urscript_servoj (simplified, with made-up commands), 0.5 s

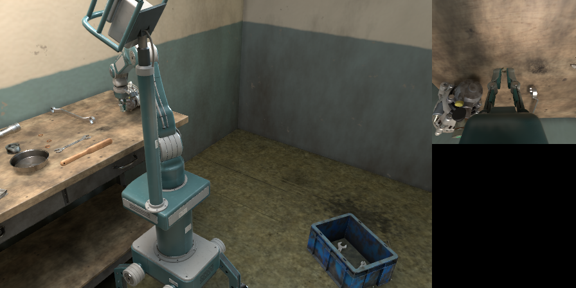R joints 20 18 103 -1 59 -17, 465 -169 992, 0 -2 -100, 5 100 -2, 9. Base. Camera -894 938 1748, 50 -71 -49, -81 -58 1
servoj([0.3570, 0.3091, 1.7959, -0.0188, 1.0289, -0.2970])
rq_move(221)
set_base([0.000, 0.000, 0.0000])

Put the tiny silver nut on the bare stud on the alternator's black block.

servoj([0.4195, 0.2456, 1.6465, -0.0944, 1.2751, 0.2949])
rq_move(255)
